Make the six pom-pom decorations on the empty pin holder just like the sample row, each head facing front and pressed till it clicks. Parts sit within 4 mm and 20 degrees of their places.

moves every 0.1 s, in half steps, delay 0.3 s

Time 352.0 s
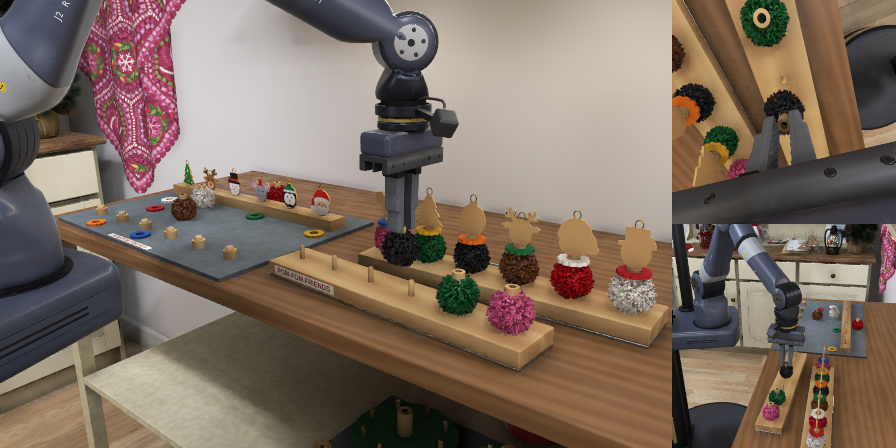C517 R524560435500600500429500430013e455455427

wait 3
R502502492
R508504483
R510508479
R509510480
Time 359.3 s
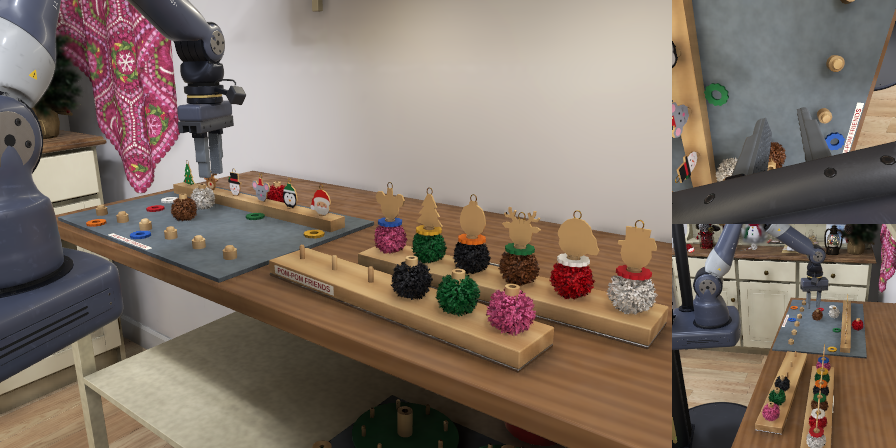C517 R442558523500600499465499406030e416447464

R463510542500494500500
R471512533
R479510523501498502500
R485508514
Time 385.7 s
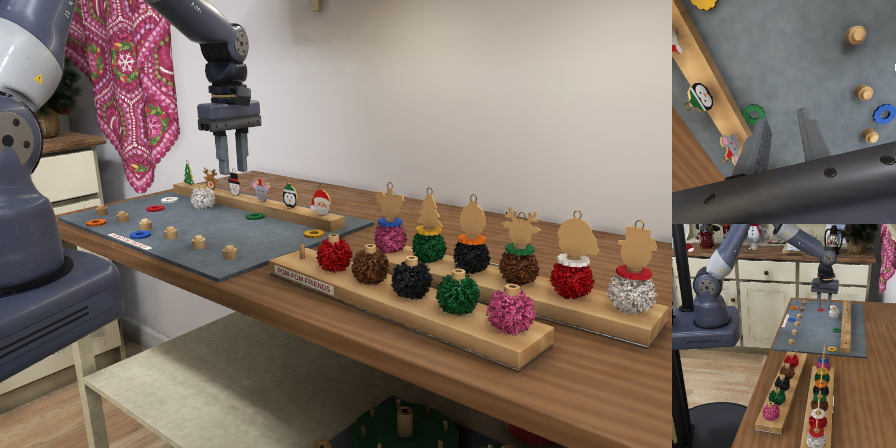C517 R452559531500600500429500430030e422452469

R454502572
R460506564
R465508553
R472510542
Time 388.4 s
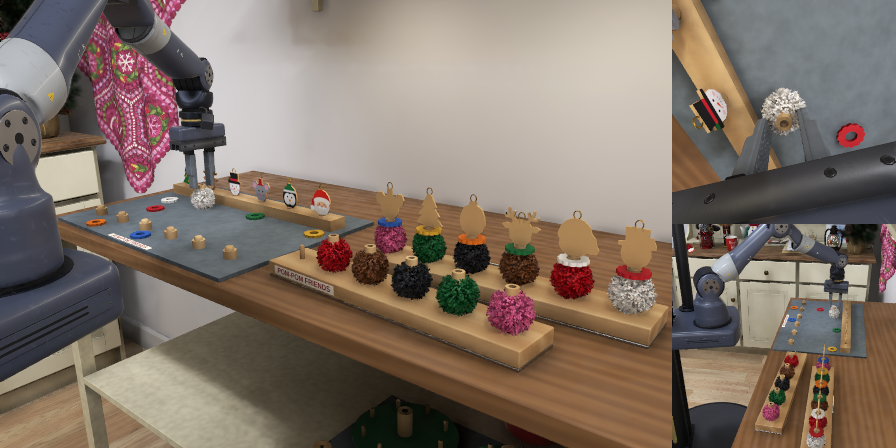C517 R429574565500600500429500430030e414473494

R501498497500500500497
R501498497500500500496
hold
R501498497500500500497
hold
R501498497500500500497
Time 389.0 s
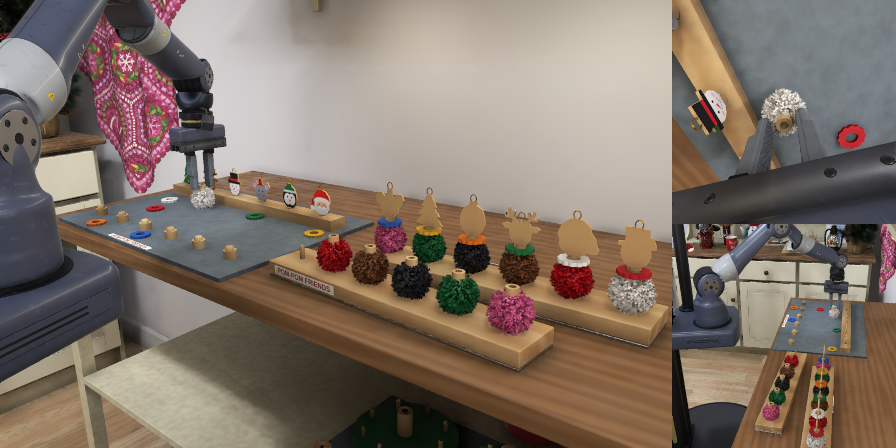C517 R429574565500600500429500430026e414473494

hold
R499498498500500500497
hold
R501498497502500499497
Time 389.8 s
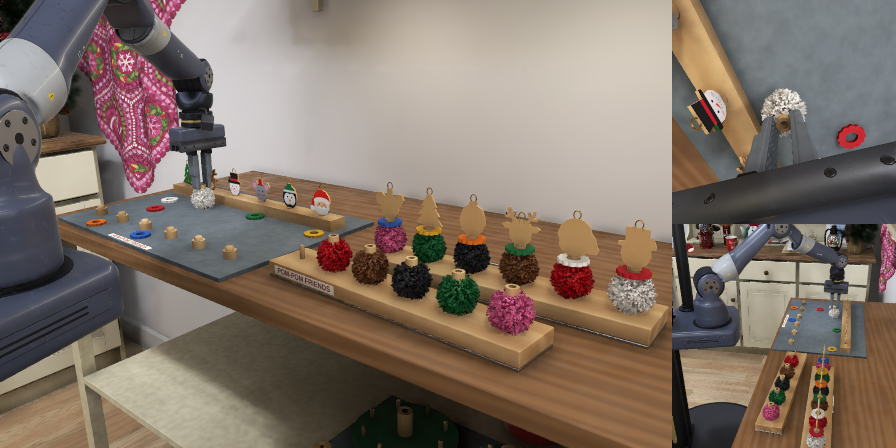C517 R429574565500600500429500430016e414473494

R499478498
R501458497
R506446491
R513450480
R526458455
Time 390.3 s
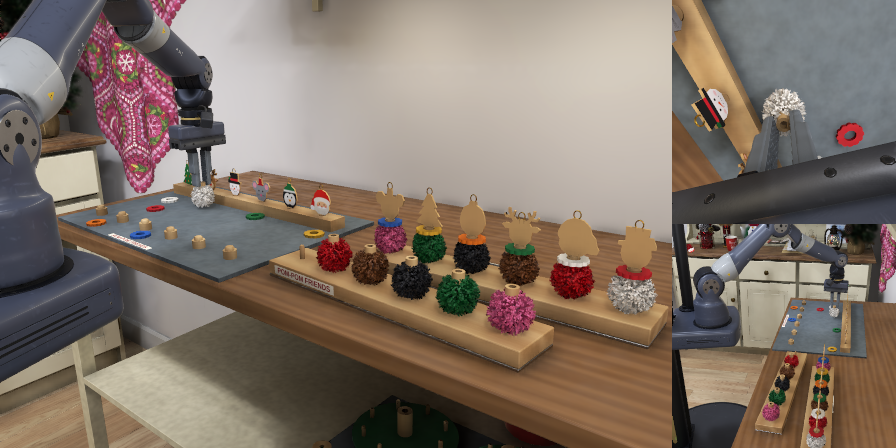C517 R428571565500600500429500430015e414472493

R541472431501500502497
R552484415499500503496
R555490408498500501509
R556492405
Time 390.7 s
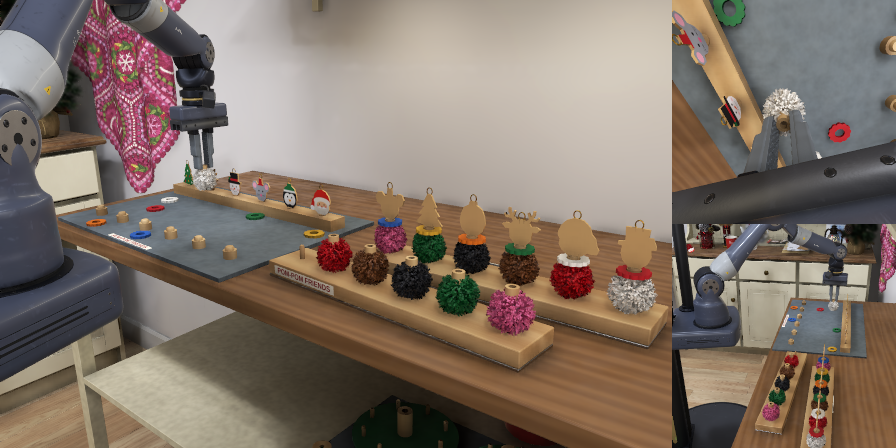C517 R431562560501600500429501430015e414465487

R556492405499500498497
R558492404500500500509
R558492404
R556494405
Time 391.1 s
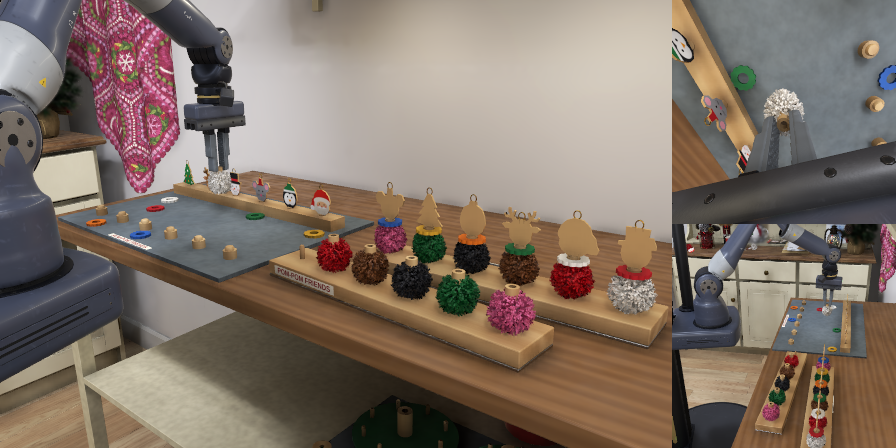C517 R445560539500600500429500430014e419455475

R557494407
R557494407
R557494407
R554494406
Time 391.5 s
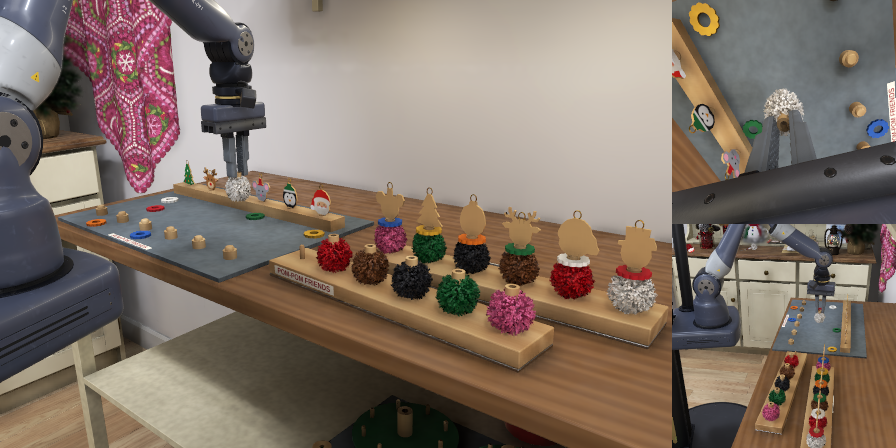C517 R458559519499600501429500430013e423449463

R555492408
R553496412
R548498419
R543502430
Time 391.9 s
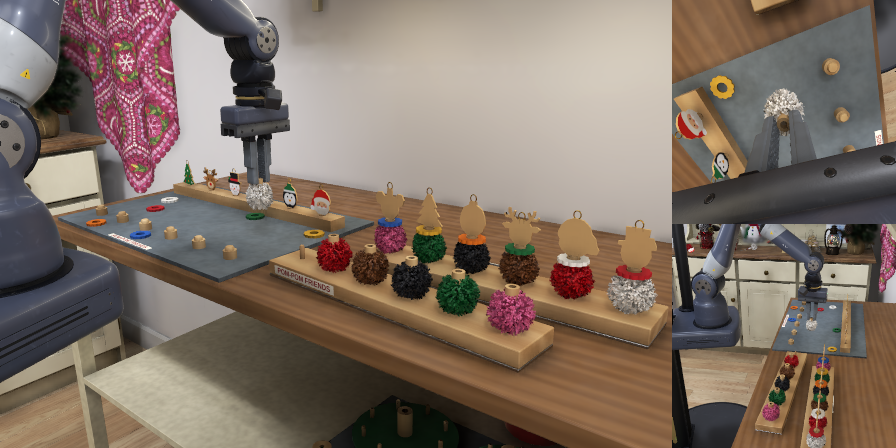C517 R470558498499600500429500430013e426445453

R537506439
R530512450
R523512462
R515510471
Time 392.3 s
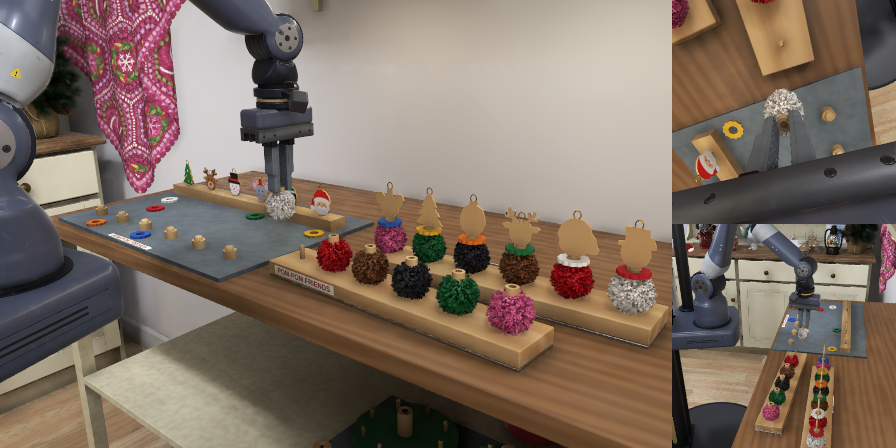C517 R480558483500600500429500430013e430444445

R512508481
R505504490
hold
hold
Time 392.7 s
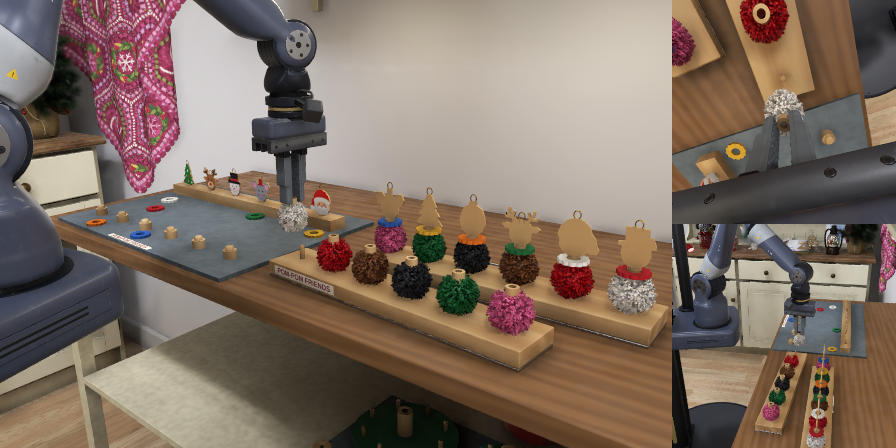C517 R485560474500600500429500430013e433444442

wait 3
R498500501
hold
R498500501
hold
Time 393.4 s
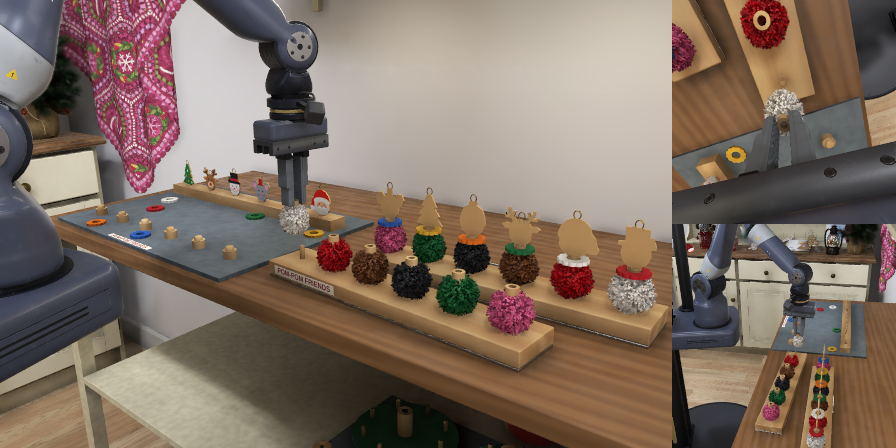C517 R486561473500600500429500430013e434445442

hold
R504502491
R510504482
R510508479
R509510480502500499500
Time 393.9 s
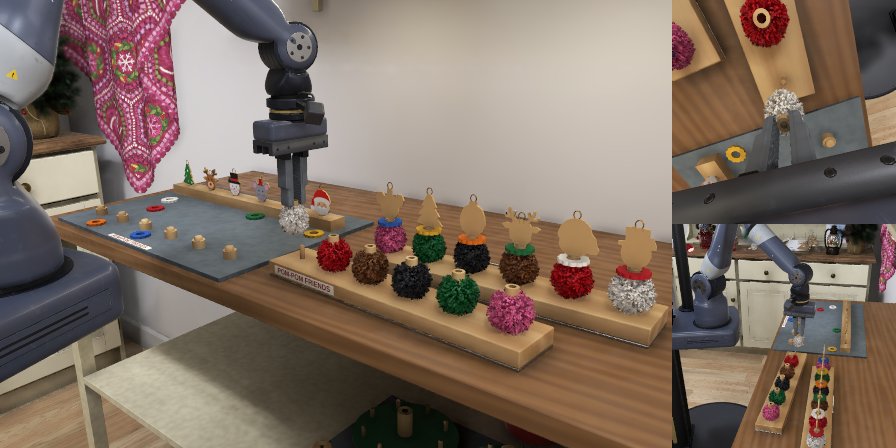C517 R486561474500600500429500430013e434445442

R506514484
R504518488
R501522494
R501524497
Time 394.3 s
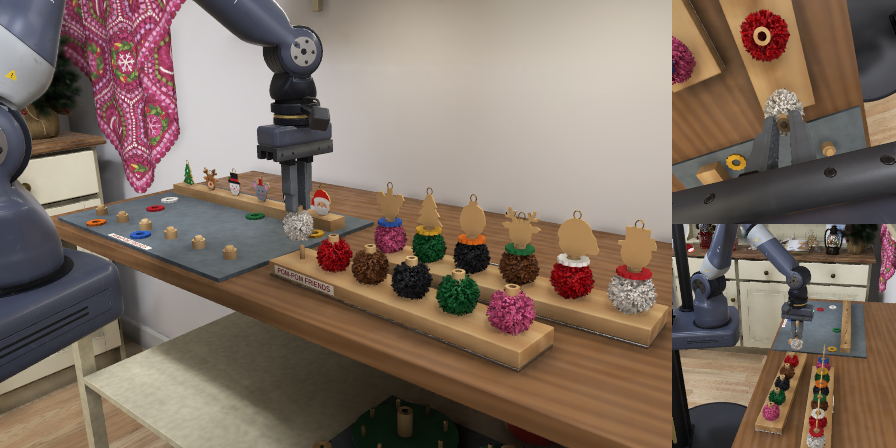C517 R488563470500600500429500430013e435445441

R498528501
R498524501
R499514498
hold
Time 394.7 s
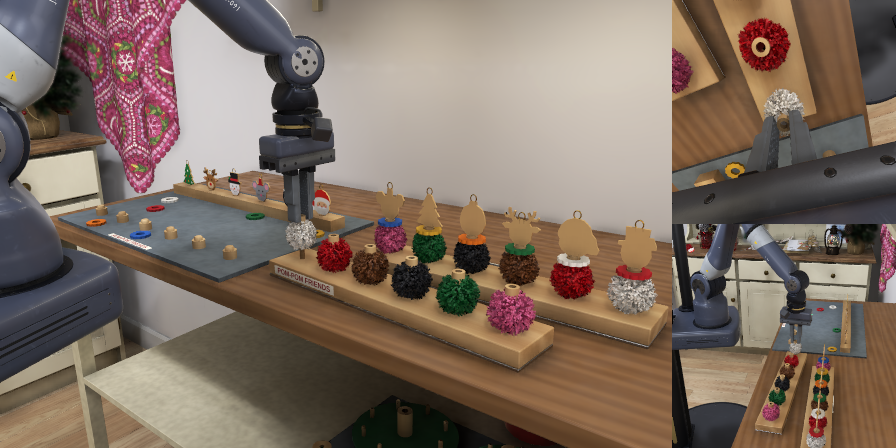C517 R489566468500600500429501430014e438447442

hold
hold
hold
R498500501500500500535
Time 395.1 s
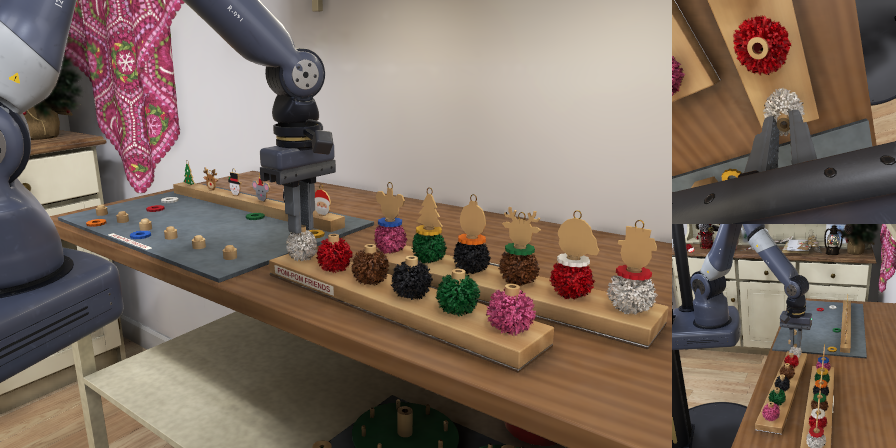C517 R489570468500600500429501430014e440448443

hold
hold
hold
hold
hold
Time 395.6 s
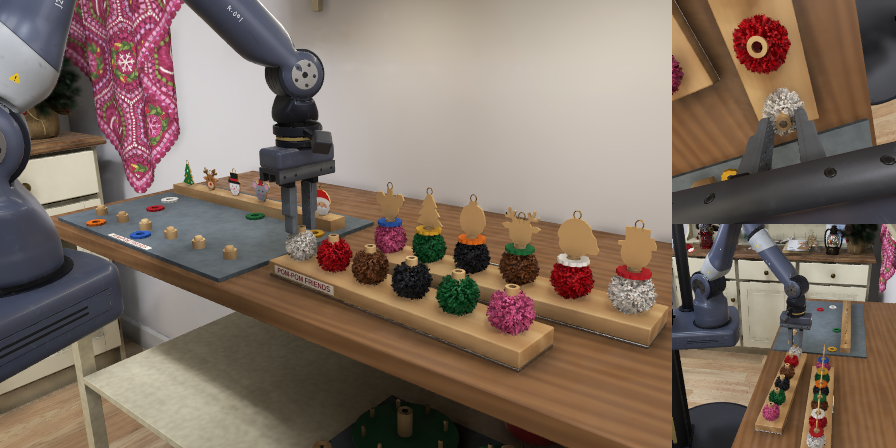C517 R488570468500600500429501430024e440448443

hold
hold
R500482500
R497466502
R482464509
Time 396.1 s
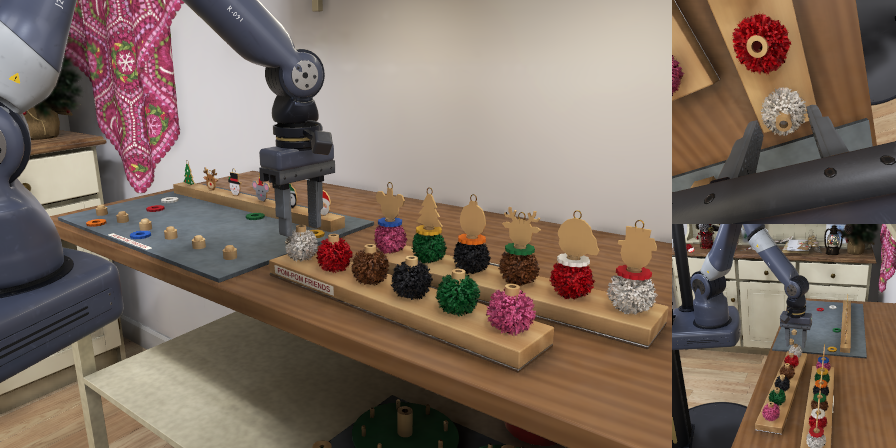C517 R488570468500600500429500430049e440448443

R465472520500502500500
R442486535498504501500
R425500546498506501500
R416508551500506500500
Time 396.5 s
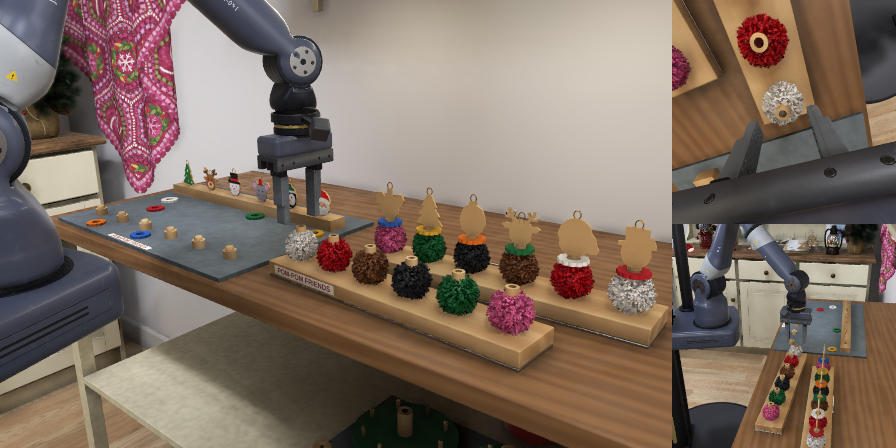C517 R487565469500600501429501430049e436445441

R415512552500506500500
R415514552501506502500
R413514553501504502500
R413512553500504500500
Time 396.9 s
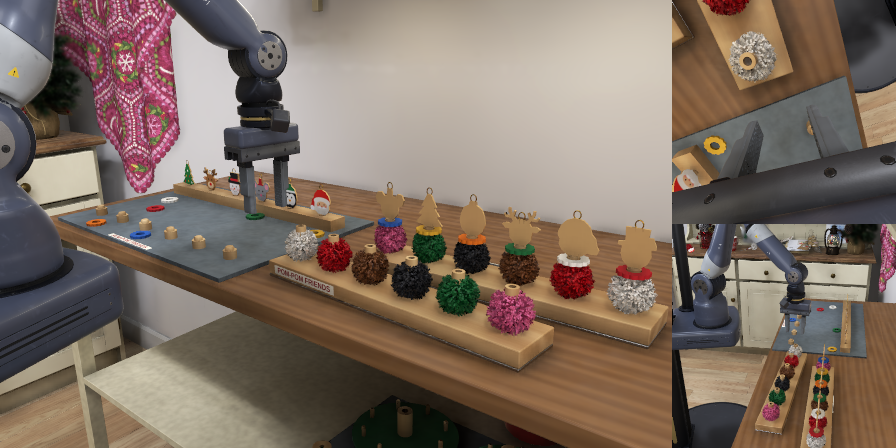C517 R472564479500600500426500432049e428443444

R413512553500506500500
R413514553501506502500
R416514554501506502500
R416514554501506502500
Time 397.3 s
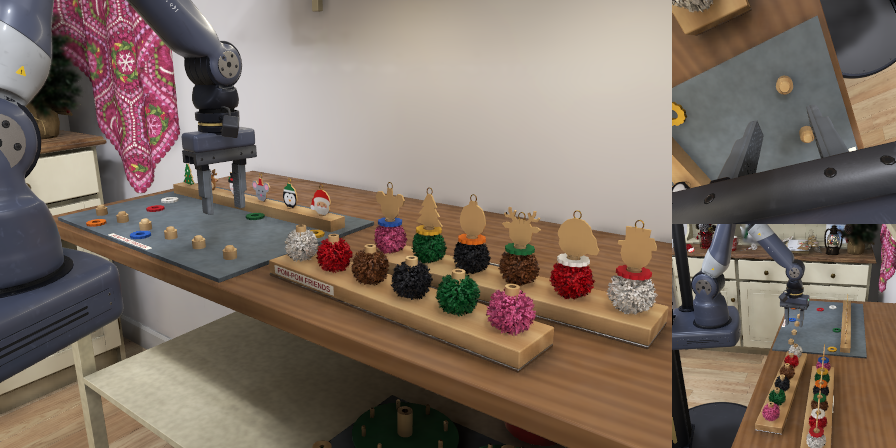C517 R453567490500600500424500435049e421442450

R416514554503506501500
R422512549502506499500
R429512545500504500500
R438514537501504502500
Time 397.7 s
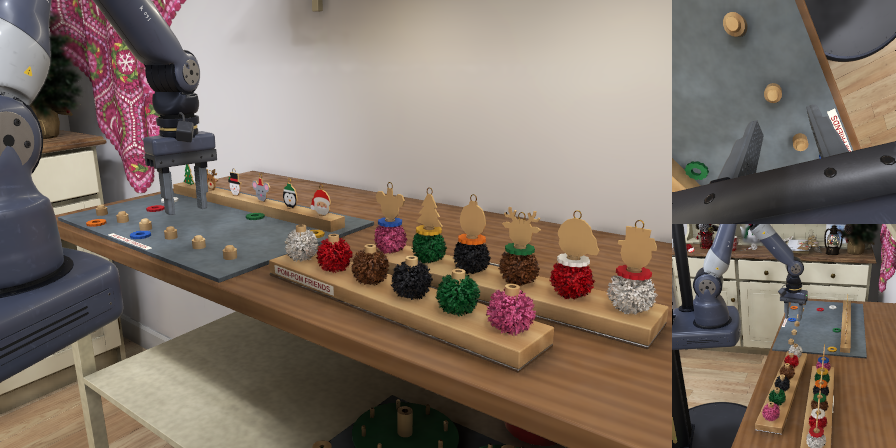C517 R434570502500600500421500439049e414443457

R449514532501504502500
R458514527
R466514521
R477512512
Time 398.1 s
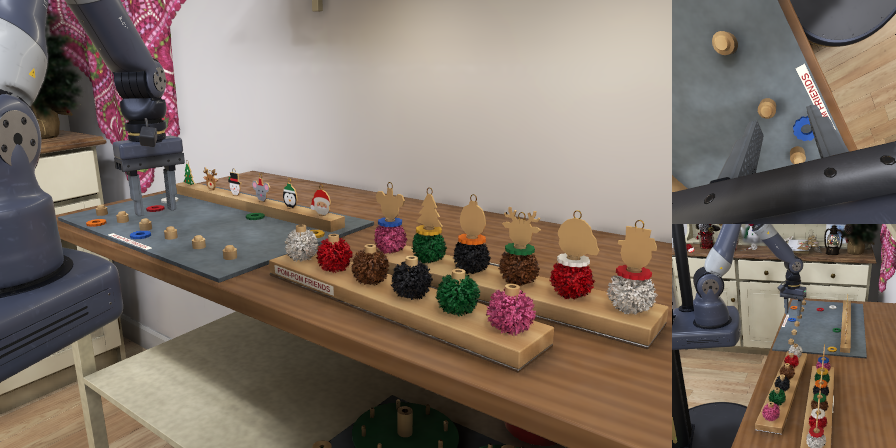C517 R418573512501600500419501442049e407446464

R484508508
hold
R498502501
R502500499500502500500
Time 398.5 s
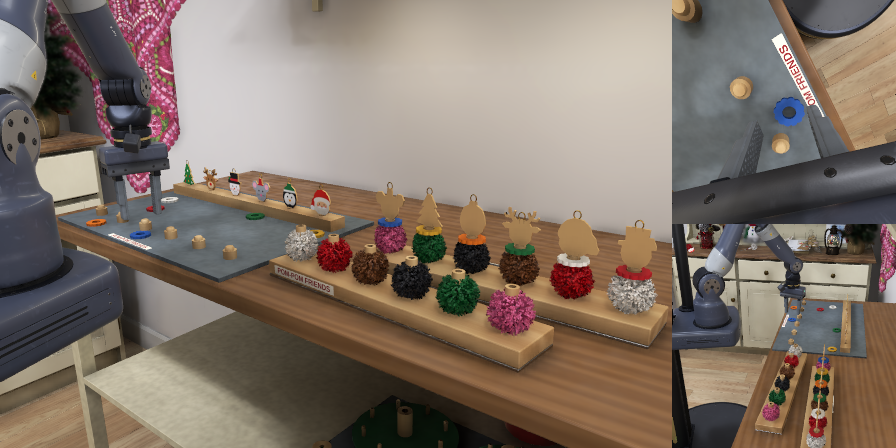C517 R410576516500600500418500443049e404448469

hold
hold
hold
hold
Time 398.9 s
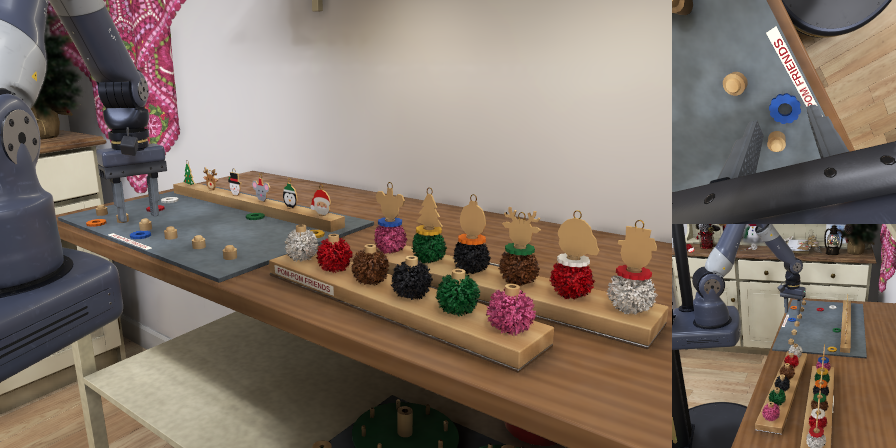C517 R409577517500600500418500443049e404449470

hold
R503498498
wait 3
R497508499500514500500
R494518499500528500500
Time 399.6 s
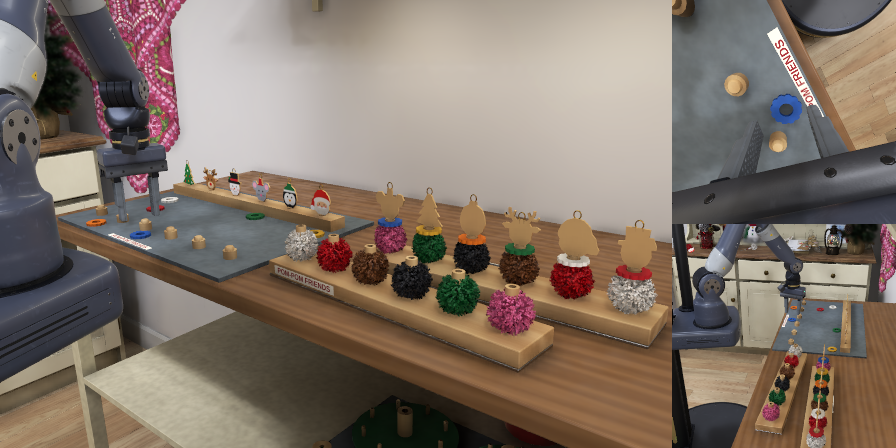C517 R410577517500600500418500443049e404449470

R496524498500522500500
R499528498500510500500
R501530497
R502526499
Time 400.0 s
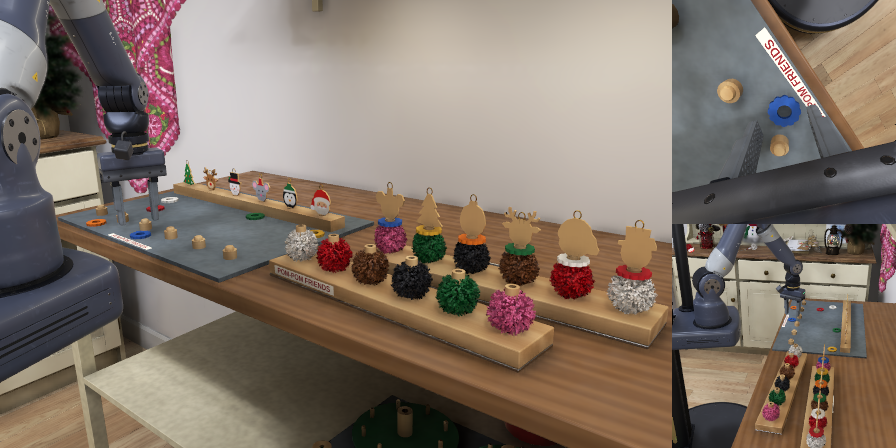C517 R409580517500600500411500454049e404450472

R502514499
hold
hold
R501498497500500500485
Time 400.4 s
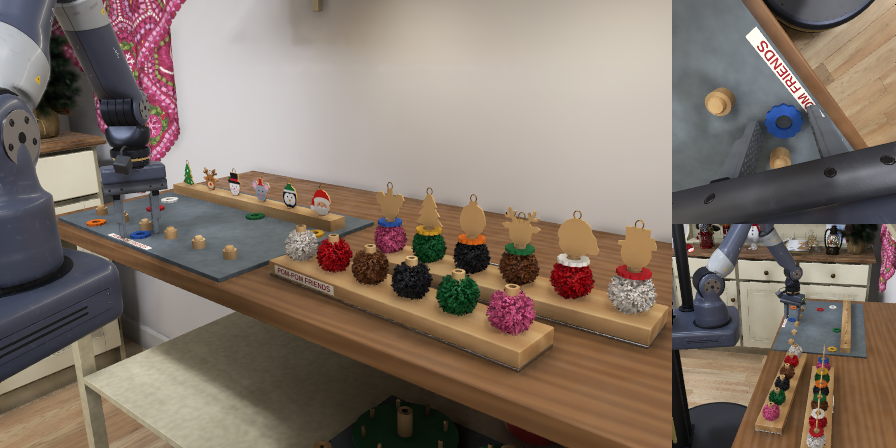C517 R409586517500600500410500456049e404453476

hold
hold
hold
hold
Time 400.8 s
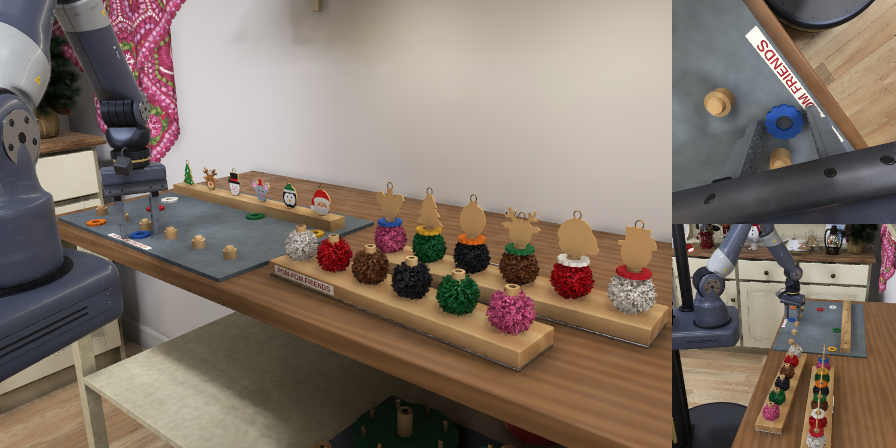C517 R409586517500600500410500456042e404454477

R501500497503500501495
hold
R501500497500500500500
hold
R500496500
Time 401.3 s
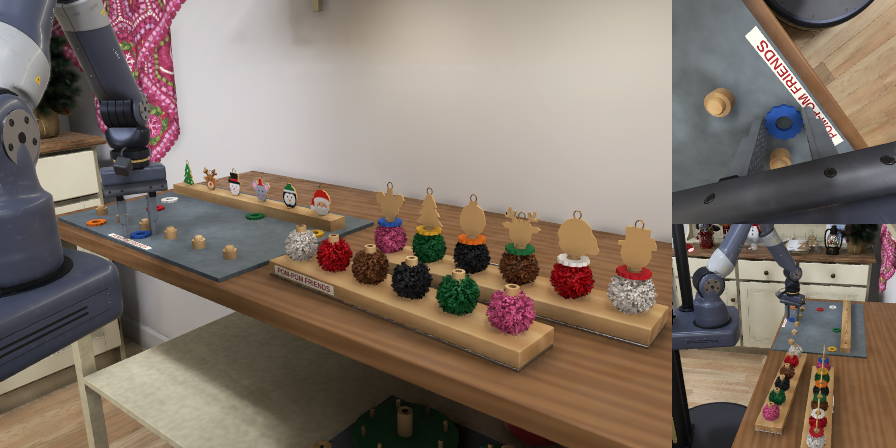C517 R409586517500600501410500456038e404453477

R500480500
R502460499
R507448493
R518446484
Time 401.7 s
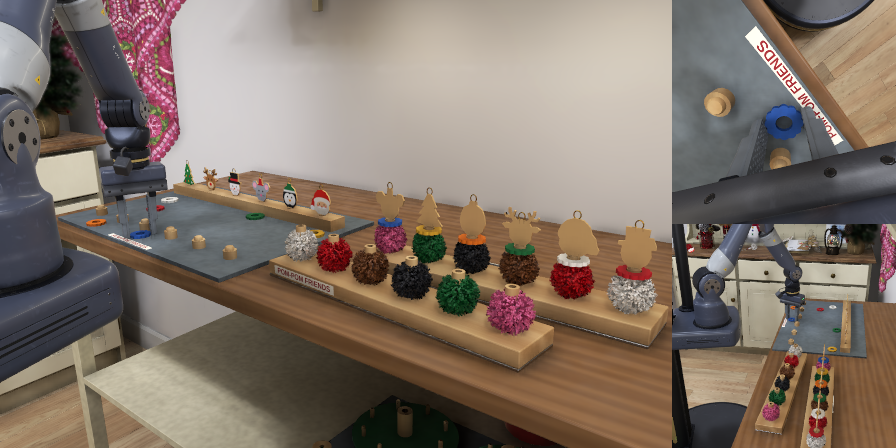C517 R409585517500600500410500456038e404453476

R541456464500498500500
R564468448500494500500
R578480436500494500500
R585486432500494500500
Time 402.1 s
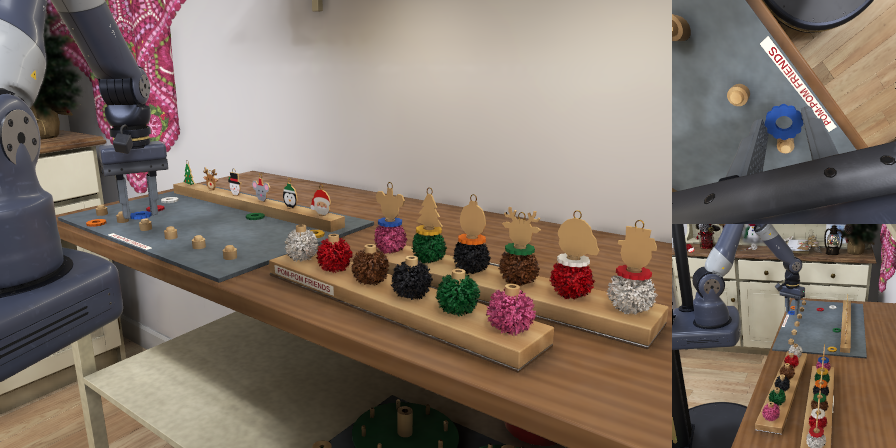C517 R410576516500600501410500456038e404448468

R586488431500494500500
R587488428499494498500
R587488428499494498500
R587488428499494498500
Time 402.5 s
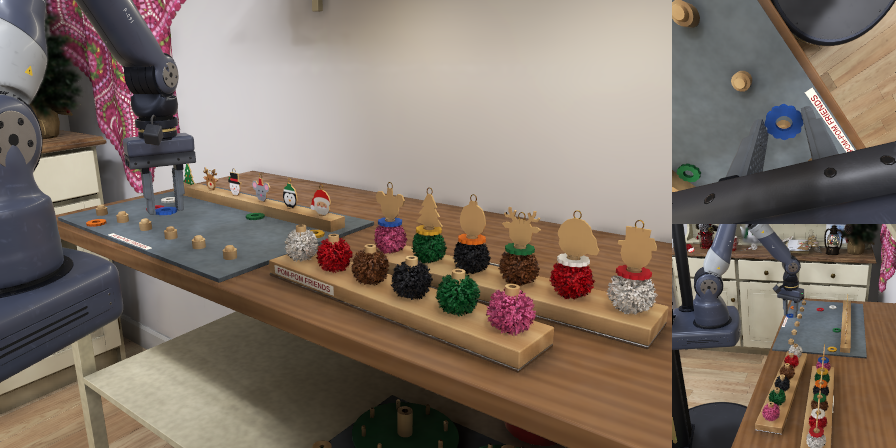C517 R429570501499600501412500452038e411443457

R588488430499494498500
R588490430500494500500
R588490430500494500500
R586488431499494498500
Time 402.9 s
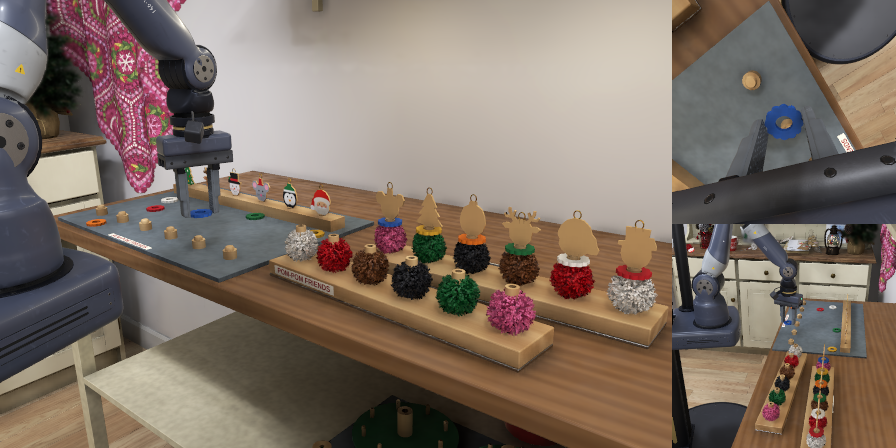C517 R445568488500600501414500448038e417441448

R588488430499494498500
R588492430
R588494430499496498500
R588496430499494498500
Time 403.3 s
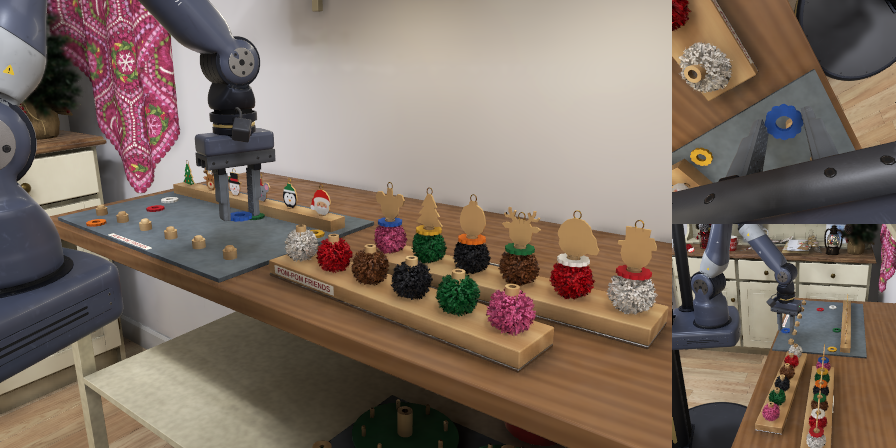C517 R467565471500600501417500444038e424441441

R588496430499492498500
R589498431
R589498431500494500500
R588498430500494500500
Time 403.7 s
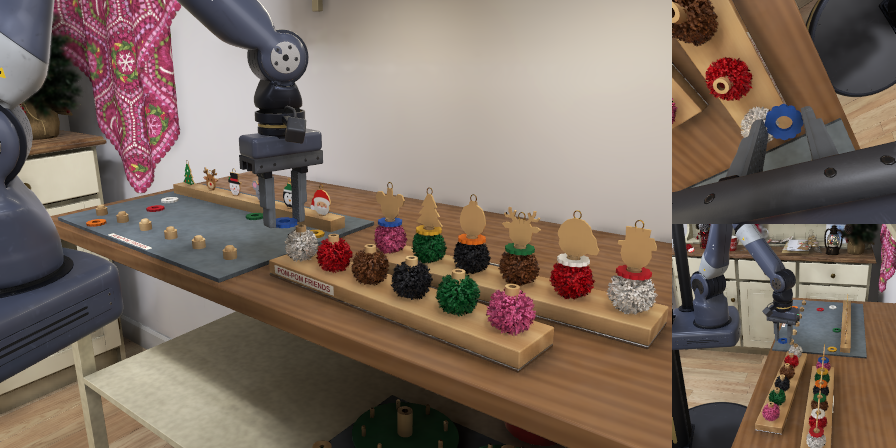C517 R486564456500600501419500441038e432443435

R585498429499494498500
R588498430499494498500
R588498430499494498500
R585498432499494498500
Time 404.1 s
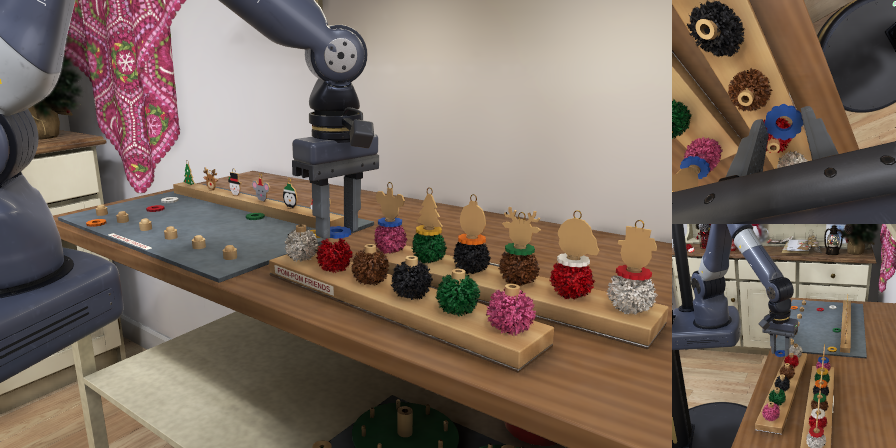C517 R505563441499600501422500438038e443447430

R585496432499494498500
R586496431500496500500
R581498434500496500500
R573500439499494498500
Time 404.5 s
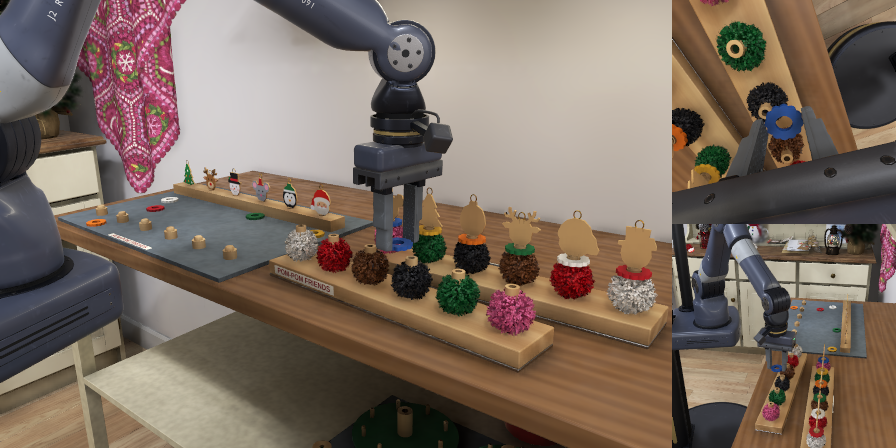C517 R524563425500600500425500434038e454454423

R564500448
R556504455499496498500
R546512464
R534516471500498500500
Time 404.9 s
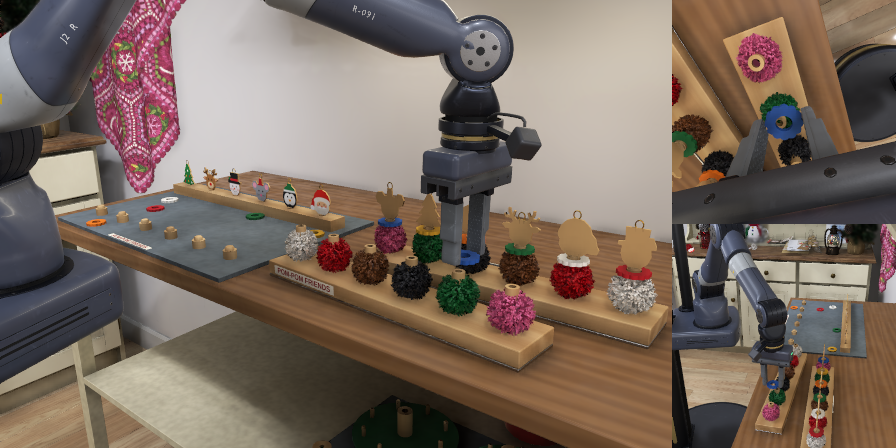C517 R540562413499600500427500431038e466465417

R523514481
R514510489
R506504494
hold
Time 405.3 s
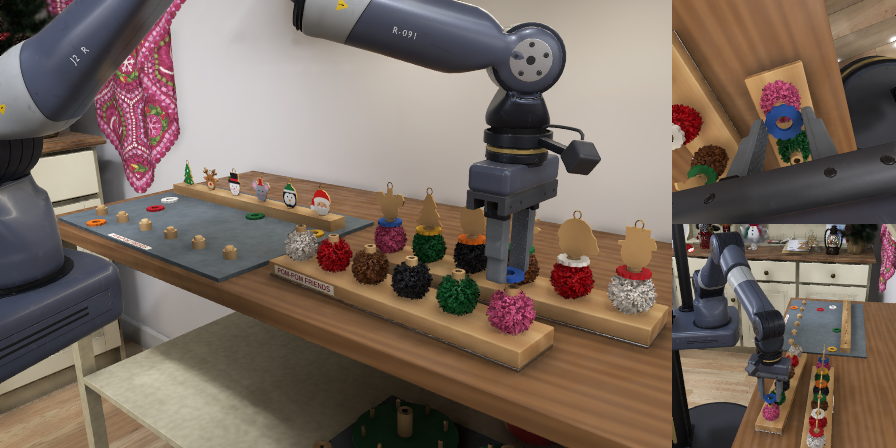C517 R551565404499600500429500430038e473475412

hold
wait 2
R498498501
R497496502
hold
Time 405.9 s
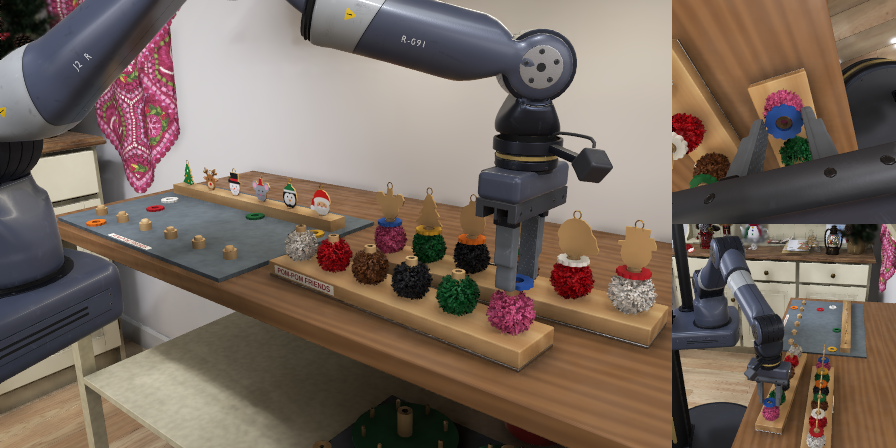C517 R553566403500600500429500430038e475478412

R497498502
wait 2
R498502504
R496504505
R496508505
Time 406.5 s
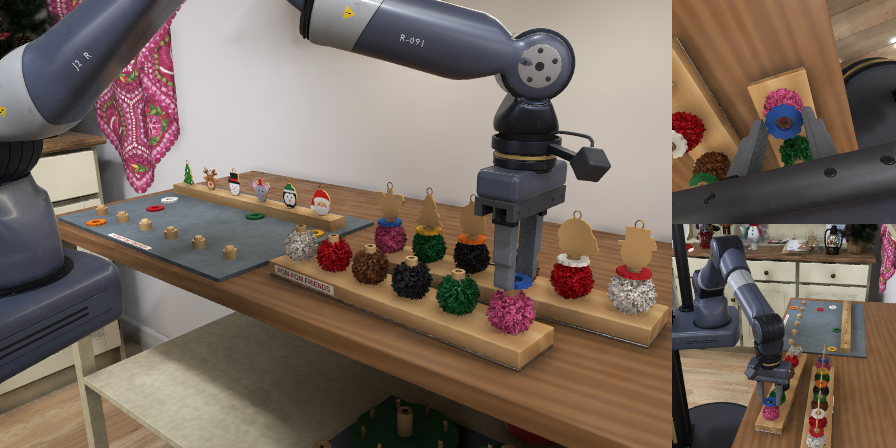C517 R552566403500600500429500430038e474477412

R497508502
R498510501
R498508501
R498504501
